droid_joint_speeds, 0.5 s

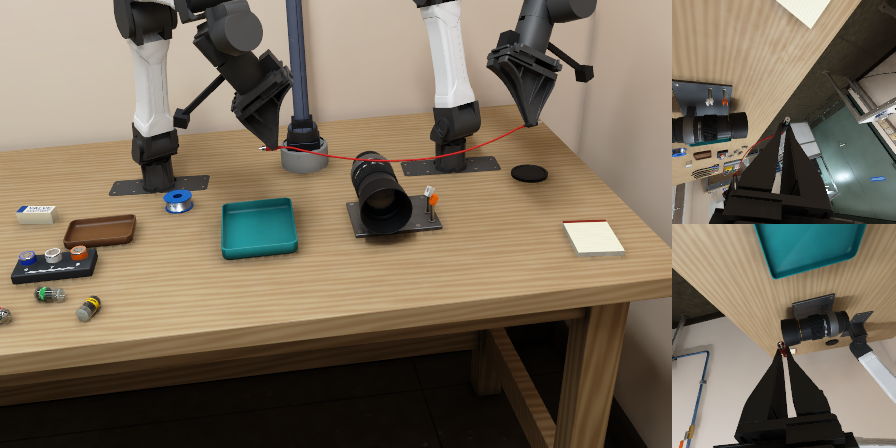R joints 33 14 72 73 61 -53, 356 -47 1005, -1 58 -81, -100 -2 -1, 8. L joints -28 -16 104 73 56 -98, 331 376 1006, 51 -36 -78, 85 33 41, 7. Camera 1436 20 1461, -87 2 -49, 5 100 -5

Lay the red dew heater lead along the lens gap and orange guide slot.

[0.12, -0.33, 0.56, -0.29, 0.06, 0.22, 0.95, -0.24, -0.29, 0.33, 0.23, -0.10, -0.43, 1.00]
